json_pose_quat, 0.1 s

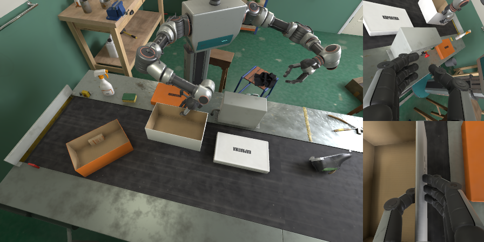R 485 -372 172, -17 -52 -84, -84 52 -15, 0, tips 0 -9 144, 23 6 146, 0 6 146, -23 6 146. L 571 253 316, -7 -84 -54, -79 -28 54, 19, tips 0 19 145, 23 -18 147, 0 -18 147, -23 -18 147. Base. Camera 1085 -609 1038, -52 20 -83, 36 93 0
{"right": {"position": [0.485, -0.372, 0.172], "rotation": [0.204, 0.447, -0.849, 0.197], "gripper": 0.000, "thumb": [0.000, -0.009, 0.144], "index": [0.023, 0.006, 0.146], "middle": [0.000, 0.006, 0.146], "ring": [-0.023, 0.006, 0.146]}, "left": {"position": [0.571, 0.253, 0.316], "rotation": [0.443, 0.780, -0.403, 0.182], "gripper": 0.019, "thumb": [0.000, 0.019, 0.145], "index": [0.023, -0.018, 0.147], "middle": [0.000, -0.018, 0.147], "ring": [-0.023, -0.018, 0.147]}, "base": [0.000, 0.000, 0.000]}

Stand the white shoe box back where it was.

{"right": {"position": [0.483, -0.366, 0.126], "rotation": [0.213, 0.451, -0.846, 0.188], "thumb": [0.000, 0.013, 0.132], "index": [0.023, -0.007, 0.139], "middle": [0.000, -0.005, 0.140], "ring": [-0.023, -0.006, 0.140]}, "left": {"thumb": [0.000, 0.020, 0.144], "middle": [0.000, -0.018, 0.146]}}
